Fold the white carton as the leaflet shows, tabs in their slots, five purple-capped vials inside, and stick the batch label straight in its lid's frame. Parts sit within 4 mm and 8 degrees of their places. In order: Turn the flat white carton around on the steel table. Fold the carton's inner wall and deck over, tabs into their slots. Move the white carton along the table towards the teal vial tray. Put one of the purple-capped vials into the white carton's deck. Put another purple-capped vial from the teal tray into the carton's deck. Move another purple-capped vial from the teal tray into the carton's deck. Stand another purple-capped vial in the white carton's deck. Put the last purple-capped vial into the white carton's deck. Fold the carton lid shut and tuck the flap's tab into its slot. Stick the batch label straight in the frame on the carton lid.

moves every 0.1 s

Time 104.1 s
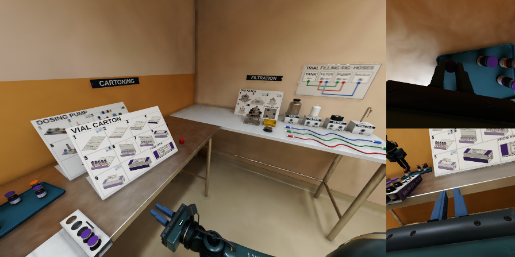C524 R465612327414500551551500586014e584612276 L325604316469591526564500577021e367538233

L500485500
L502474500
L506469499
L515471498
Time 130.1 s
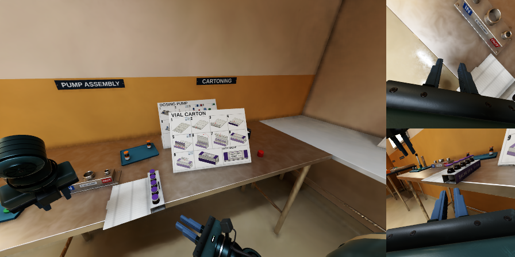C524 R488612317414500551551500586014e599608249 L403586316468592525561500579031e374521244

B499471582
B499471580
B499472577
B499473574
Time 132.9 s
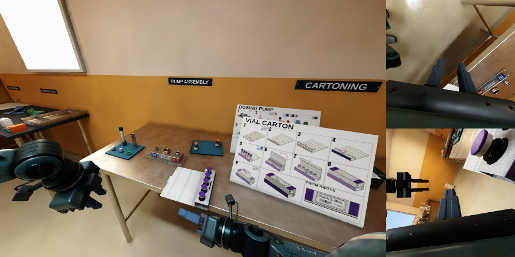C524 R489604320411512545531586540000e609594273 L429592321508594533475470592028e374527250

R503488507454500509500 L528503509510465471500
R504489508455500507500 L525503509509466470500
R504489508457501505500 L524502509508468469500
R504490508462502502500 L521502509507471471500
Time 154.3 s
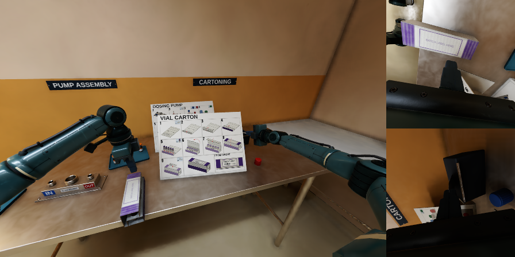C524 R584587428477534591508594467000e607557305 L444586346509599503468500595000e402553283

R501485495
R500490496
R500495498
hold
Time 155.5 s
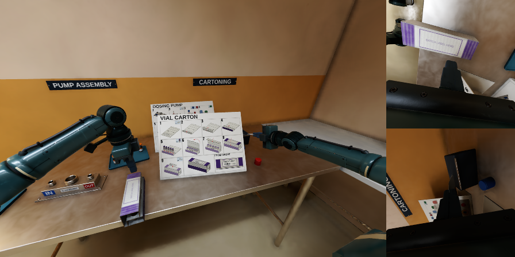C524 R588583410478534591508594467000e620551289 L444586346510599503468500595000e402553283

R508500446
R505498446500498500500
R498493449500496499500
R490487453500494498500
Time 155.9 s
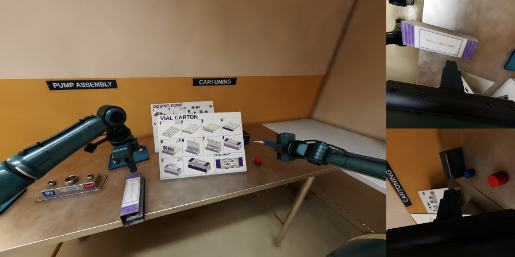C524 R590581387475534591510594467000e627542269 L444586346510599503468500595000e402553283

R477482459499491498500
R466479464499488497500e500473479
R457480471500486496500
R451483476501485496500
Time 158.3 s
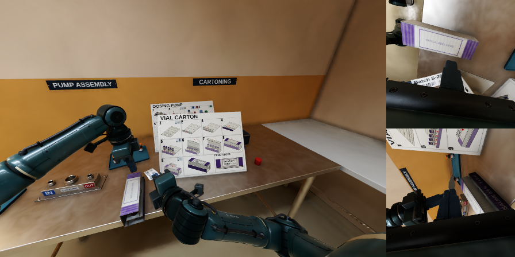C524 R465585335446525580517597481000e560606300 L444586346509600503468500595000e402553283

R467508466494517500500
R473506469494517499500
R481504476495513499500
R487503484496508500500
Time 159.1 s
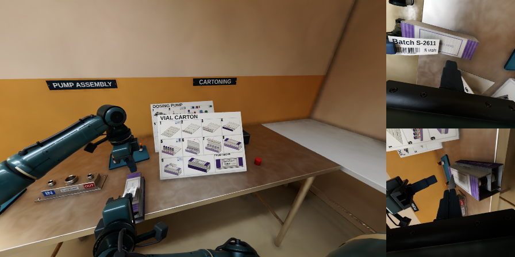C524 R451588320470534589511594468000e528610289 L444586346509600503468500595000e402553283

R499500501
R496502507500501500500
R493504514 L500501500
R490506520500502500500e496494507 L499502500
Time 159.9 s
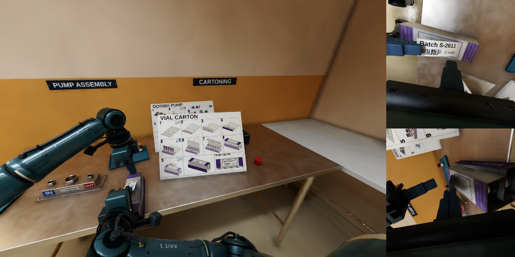C524 R446593330472534590510594467000e527608291 L444588345509600503468500595000e401555282

R500506500 L497510499
R500503500 L498508499500501500500
L498505499
R500501500500501500500 L499503499
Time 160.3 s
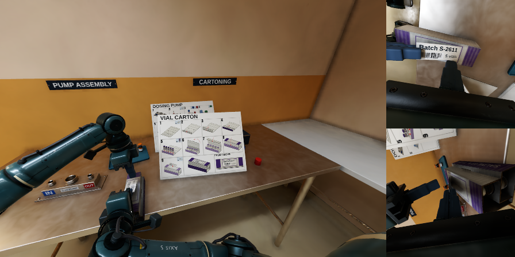C524 R446594330472534590510594468000e528608291 L443592345509600503469500595000e400556282

hold
hold
hold
R501499498 L500502500
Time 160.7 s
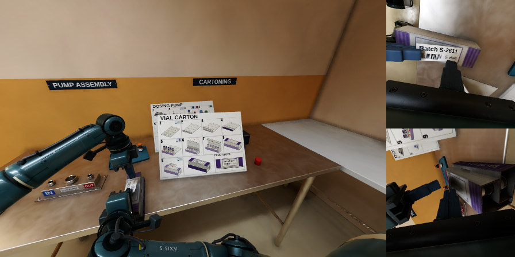C524 R446594330473534590510594467000e528608291 L442592345509600503469500595000e400557281

R502500497 L500505500
R502502497 L500509500
R502504498 L500512500
R501505499 L500513500
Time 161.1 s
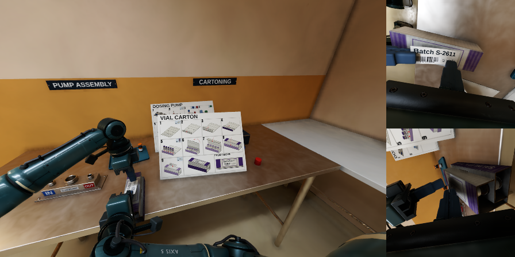C524 R447595329473534590510594467000e528609290 L442597345510600503469500595000e400559281

R500505500 L500512501
L500510500
L501508500
L500505500
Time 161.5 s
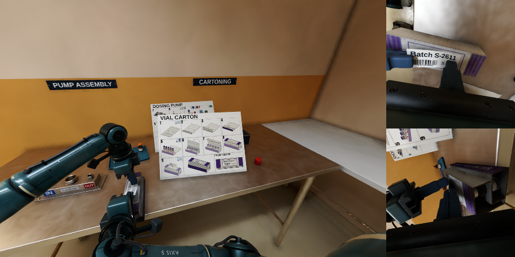C524 R447597329473534590510594467000e529609290 L443600345509600503469500595000e400561281

R500500500 L500504500
hold
hold
R500500500500500500514
hold
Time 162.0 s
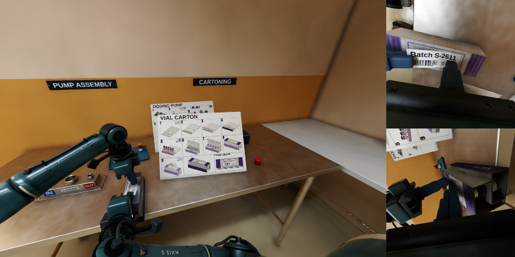C524 R447597329473534590510594468000e529609290 L442600345509600503469500595000e400561281

hold
hold
R501500498
R502498494
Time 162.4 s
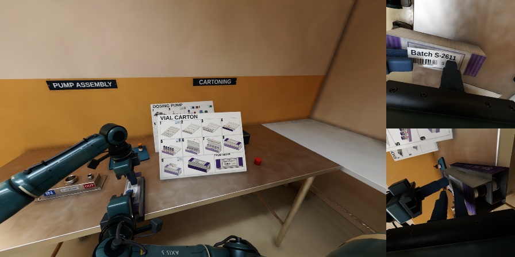C524 R447596329473534590510594468014e529609290 L442600345509600503469500595000e400561281

R504495488
R506492482
R508489476500500500514 L500501500
R509486472 L500498499
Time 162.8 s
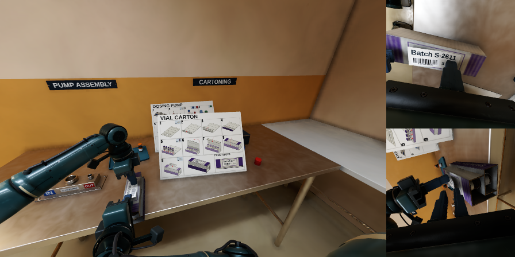C524 R450593321473534590510594468017e528610288 L442600345509600503469500595000e400561280

R508486474e492505484 L502496495
R506489480e493508478 L504495488
R503494489e496507482 L505498484
R501497496 L504502485
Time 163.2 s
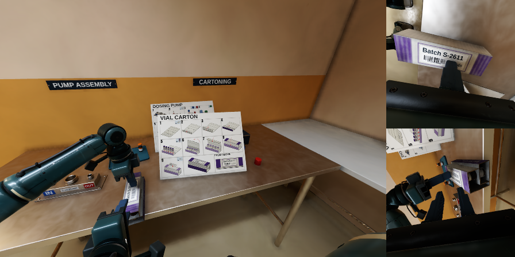C524 R452588313473534590510594467028e526613281 L444599341509600503469500595000e397561279

L503504490
R500500500 L502506495
L501505499
hold
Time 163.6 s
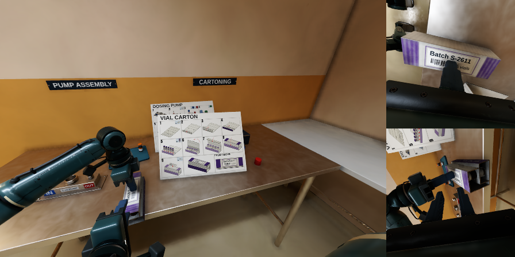C524 R452588312473534590510594468028e525613280 L445600338509600503469500595000e396563278

L500501499
L501498499
L502496495
L504495488
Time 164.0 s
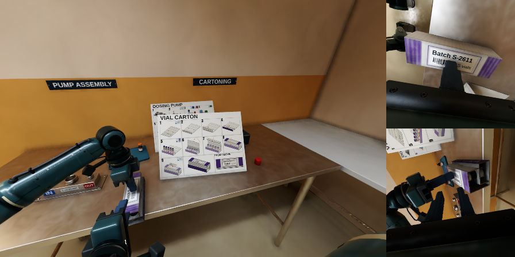C524 R452588312473534590510594467028e525613280 L445599336509600503469500595000e396562277

L505498484
L504502485
L503505490
L502506495
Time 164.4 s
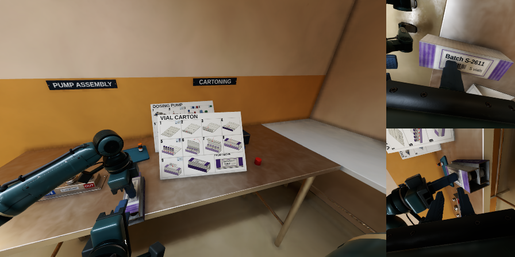C524 R452588312473534590510594468028e526613280 L447600331509600503469500595000e394564275

L501505499
hold
hold
L500503500
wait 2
R503497501500500500532 L500500500
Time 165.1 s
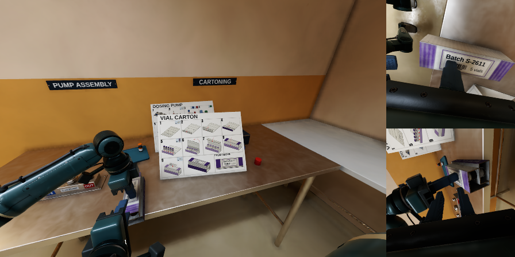C524 R452588312473534590510594468028e525613280 L447600331509600503469500595000e394564275

R507494502 L500496500500500500540
R512489504 L500486502500500500540
R516485505e503502499 L499476503500500500540e500484505
R518484506e503502497 L498468505500500500540e499472506
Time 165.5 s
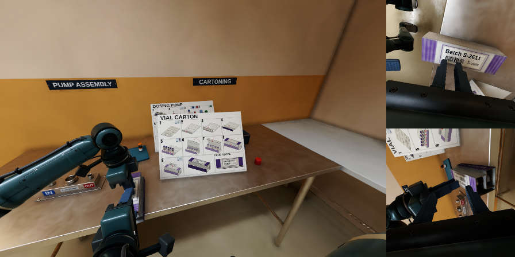C524 R458583314473534590510594467060e527613281 L447593331509600503469500595021e394561276

R517484505e502502495 L497462507500500500540e499463506
R513488504e501501497 L498461508500500500535e501463505
R508492503 L498465507e503472505
R504496502 L498474505e503481502
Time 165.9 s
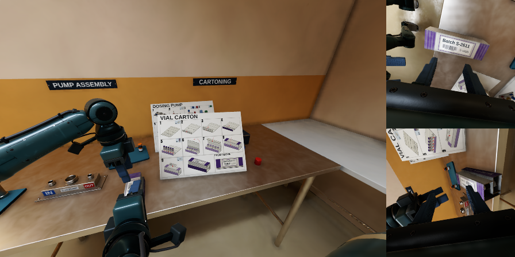C524 R463578316473534590510594467060e527614280 L446577335509599503469500595057e394546278

L499483503e501486500
L500492502
R500500500 L500497501
hold
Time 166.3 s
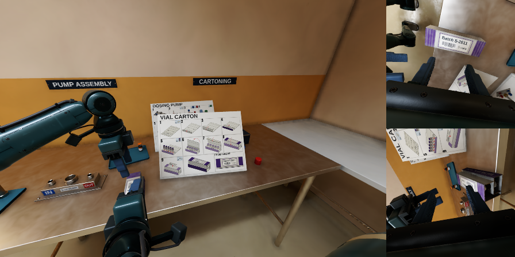C524 R463577316473534590510594467060e527614280 L446573335509600503469500595060e395542279

hold
hold
hold
hold
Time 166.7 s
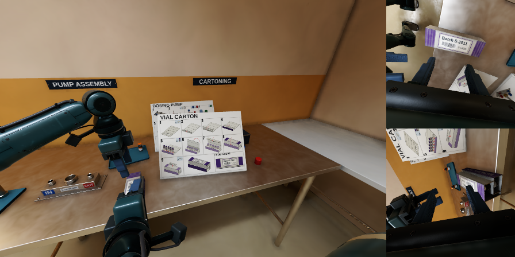C524 R463577316473534590510594467060e527614280 L446574335509600503469500595060e395542279

hold
hold
hold
hold
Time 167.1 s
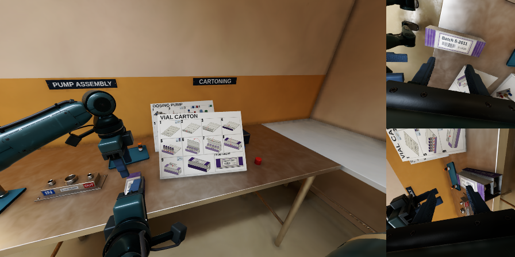C524 R463578316473534590510594467060e527614280 L446574335509600503469500595060e395542279

done
